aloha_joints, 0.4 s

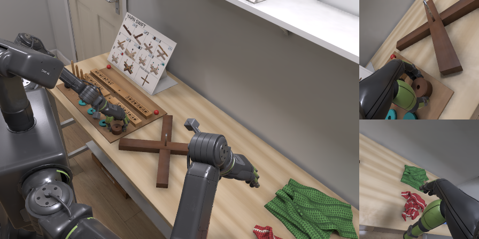R joints 89 65 -51 111 -103 99 -140, 459 -315 366, 0 0 -100, 100 0 0, 96, tips 15 -12 123, 21 106 124, 4 106 125, -13 107 122, -28 104 102. L joints 91 86 -128 130 27 -39 64, 356 315 28, -1 1 -100, -98 19 1, 38, tips 16 -19 124, 23 -72 125, 6 -72 125, -10 -40 62, -21 -40 56. Torso joints 421. Base. Camera 74 -659 1023, 39 63 -67, 89 -45 9
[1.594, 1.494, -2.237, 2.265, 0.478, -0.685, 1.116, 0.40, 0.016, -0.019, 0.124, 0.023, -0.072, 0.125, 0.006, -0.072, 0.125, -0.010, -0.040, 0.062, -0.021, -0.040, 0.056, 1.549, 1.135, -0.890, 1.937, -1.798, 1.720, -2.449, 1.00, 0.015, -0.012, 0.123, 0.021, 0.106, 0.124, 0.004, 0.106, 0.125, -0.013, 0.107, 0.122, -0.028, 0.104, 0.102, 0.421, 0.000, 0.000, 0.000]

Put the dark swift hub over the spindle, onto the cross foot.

[1.606, 1.502, -2.229, 2.272, 0.508, -0.694, 1.090, 0.24, 0.019, -0.057, 0.111, 0.022, -0.051, 0.119, 0.005, -0.053, 0.118, -0.010, -0.041, 0.057, -0.021, -0.041, 0.053, 1.549, 1.136, -0.890, 1.937, -1.798, 1.720, -2.449, 1.00, 0.015, -0.012, 0.123, 0.021, 0.106, 0.124, 0.004, 0.106, 0.125, -0.013, 0.107, 0.122, -0.028, 0.104, 0.102, 0.421, 0.000, 0.000, 0.000]
